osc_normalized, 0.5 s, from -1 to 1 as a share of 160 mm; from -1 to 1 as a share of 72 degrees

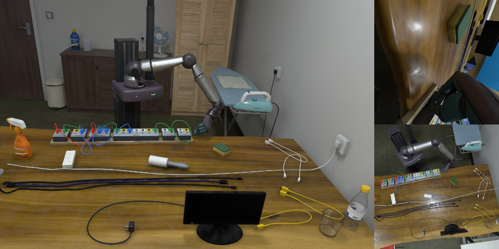R 386 294 797, -39 -73 -55, 92 -30 -26, 0, tips 15 39 124, 18 50 125, 6 43 68, -9 41 61, -21 40 55. Base. Camera 1751 -647 1647, -76 48 -43, 51 86 7

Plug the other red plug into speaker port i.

[0.000, -0.007, -0.006, -0.003, 0.002, -0.005, 0.99, 0.000, 0.000, 0.000, 0.002, 0.008, 0.005, 0.000, 0.000, 0.000, 0.000, 0.000, 0.000, 0.000, 0.000, 0.000, 0.000, 0.000, 0.000]
